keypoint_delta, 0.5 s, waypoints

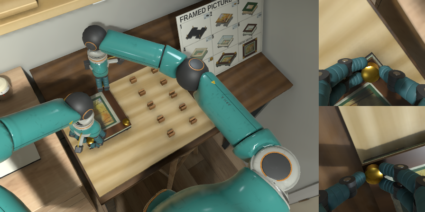R -126 855 556, 0 100 0, 29 0 -96, 17, tips 0 -17 145, 12 17 147, -12 17 146. L -143 858 332, -1 100 0, -99 -1 15, 16, tips 0 17 145, 12 -14 146, -12 -18 146. Base. Camera 1728, 9 87 48, 100 -10 0

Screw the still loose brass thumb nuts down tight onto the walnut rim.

R503500502526500478470500522t500507497i500492497m500496498 L501500504529500515467500485t500490496i500505498m500508497 B500500500
